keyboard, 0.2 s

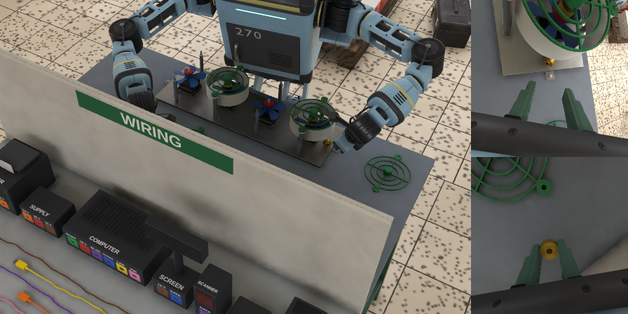R -264 1379 1315, 0 100 0, 39 0 -92, 25. L 359 1343 1336, -12 82 56, 75 -30 59, 42. Base. Camera 1445, 1 73 69, 100 -1 0

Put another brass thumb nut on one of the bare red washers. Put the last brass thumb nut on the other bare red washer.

R> x8 L> a4 f9 w2 i4 e5 j5
